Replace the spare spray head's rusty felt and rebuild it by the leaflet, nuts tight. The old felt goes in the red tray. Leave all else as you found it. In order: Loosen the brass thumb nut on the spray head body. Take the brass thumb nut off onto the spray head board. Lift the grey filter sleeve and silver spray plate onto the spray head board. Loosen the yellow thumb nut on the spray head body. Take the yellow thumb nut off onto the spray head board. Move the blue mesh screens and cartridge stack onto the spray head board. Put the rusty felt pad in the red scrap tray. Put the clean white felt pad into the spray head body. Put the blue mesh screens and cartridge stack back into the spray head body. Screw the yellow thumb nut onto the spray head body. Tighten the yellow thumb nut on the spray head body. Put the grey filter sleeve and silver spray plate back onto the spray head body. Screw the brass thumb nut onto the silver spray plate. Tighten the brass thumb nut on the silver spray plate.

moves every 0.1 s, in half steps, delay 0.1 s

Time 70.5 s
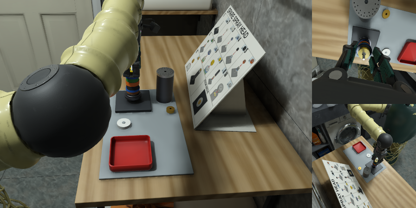C536 R487602433500600500490500401043e476551313

R498498501498604501500e484464499
R500498500499606503500e486468500
R502500499500608500500e483464500
R499498498500610500500
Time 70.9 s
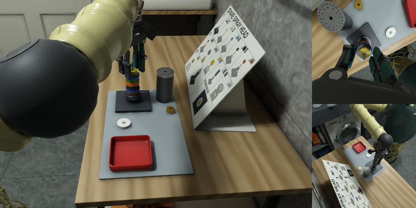C536 R487602433500600500422500438043e473543313

R497498499500608500500e478458503
R500500500500608500500
R503502501501606502500e476458507
R500498500501608502500e474458508
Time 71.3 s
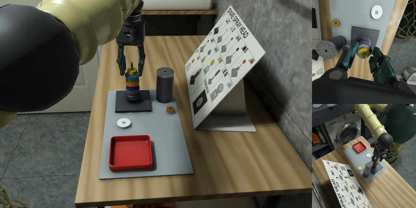C536 R487602433500600500401500515043e468533314

R497498499498608501500e471456511
R498498501498608501500
R501498502500608500500e464452515
R500498500500606500500e466458514
